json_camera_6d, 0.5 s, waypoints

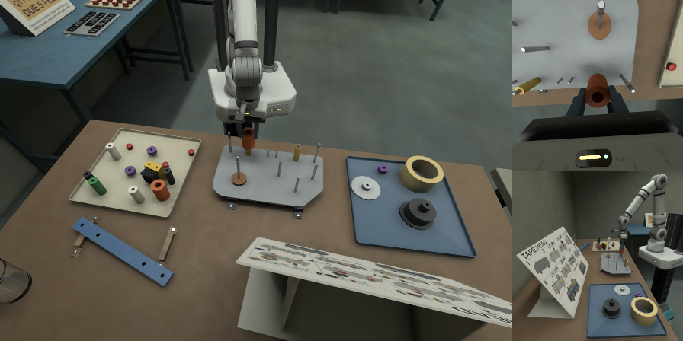R -26 -118 831, -1 61 79, -99 -11 6, 40. Base. Camera 721, 2 -61 -79
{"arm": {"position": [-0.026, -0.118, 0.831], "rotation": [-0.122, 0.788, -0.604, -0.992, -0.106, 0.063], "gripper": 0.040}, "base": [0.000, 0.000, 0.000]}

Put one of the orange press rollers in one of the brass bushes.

{"arm": {"position": [-0.027, -0.092, 0.866], "rotation": [-0.122, 0.788, -0.604, -0.992, -0.105, 0.064], "gripper": 0.030}, "base": [0.000, 0.000, 0.000]}
